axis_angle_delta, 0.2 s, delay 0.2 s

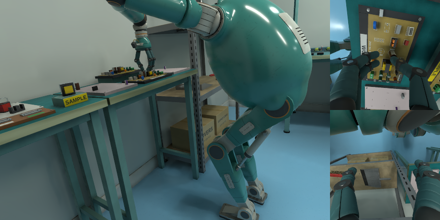R 220 -283 1035, 1 -1 -100, 0 100 -1, 126, tips 0 -75 146, 12 74 147, -12 74 147. L 418 242 862, 2 0 -100, 99 13 2, 24, tips 0 21 145, 12 -20 146, -12 -20 147. Base. Camera -321 1001 949, 62 -73 -29, -78 -61 -12

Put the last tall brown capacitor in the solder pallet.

right position: 0.0 0.0 0.1
left position: 3.4 6.2 0.9; rotation: -0.03 0.03 1.00 10.7; gripper: 2.4; thumb: 0.0 0.1 0.1; index: 0.0 0.0 0.0; middle: 0.0 -0.1 0.0
base: 0.0 0.0 0.0
